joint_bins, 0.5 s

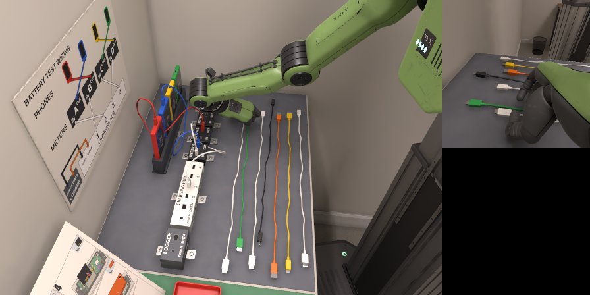R joints 23 21 44 -113 -162, 325 -429 23, -22 -47 -86, -91 41 1, 10, tips 17 29 106, 18 65 108, 7 44 74, -10 40 66. Torso joints 864. Base. Camera 529 452 824, -10 -68 -73, -99 14 0

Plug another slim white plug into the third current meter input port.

133 130 112 139 127 27 128 128 128 128 128 128 128 128 128 128 128 128 128 128 128 128
